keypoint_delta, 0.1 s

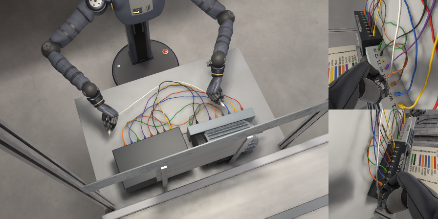R -298 1585 545, -10 63 -77, 99 10 -5, 1, tips 12 34 124, 16 57 125, 7 45 63, -10 43 56, -22 42 51. L 265 1584 688, 53 63 -56, 77 -10 63, 1, tips 12 -35 124, 17 -57 126, 7 -45 63, -10 -43 56, -22 -42 51. Base. Camera 1688, -1 93 38, 100 2 0

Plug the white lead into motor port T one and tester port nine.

R500497471530503498521503504t501510497i501491497m500500500r500500500l500500500 L473504484475502479479502489t502489497i501511496m500500500r500500500l500500500 B500500500
